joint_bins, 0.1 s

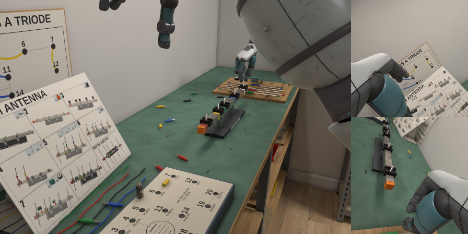R joints 98 72 -98 86 126 -48 -66, 681 -465 103, 3 5 -100, 49 87 6, 3, tips 21 42 153, 24 75 155, 9 55 93. L joints 34 58 28 114 69 -78 1, 625 548 452, 42 -7 -91, -89 16 -42, 119, tips 21 14 152, 30 -130 154, 6 -130 154. Torso joints 507. Base. Camera 286 1056 498, 42 -83 -37, -89 -45 0

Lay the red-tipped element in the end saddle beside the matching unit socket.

125 123 131 116 133 114 111 6 128 128 128 128 128 128 128 128 128 128 128 128 128 128 128 128 255 128 128 128 128 128 128 128 128 128 128 128 128 128
